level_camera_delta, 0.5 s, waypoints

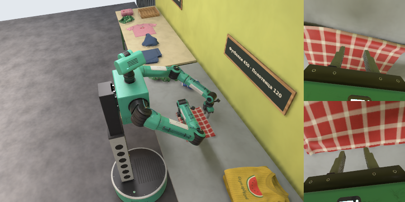R 183 1423 1279, 6 100 2, 23 0 -97, 46. L 394 1419 1330, -9 100 -2, 24 0 -97, 47. Base. Camera 2297, -4 68 74, 100 6 0

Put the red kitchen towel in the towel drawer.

R492559499501500496500 L502561502499501500500 B500500500
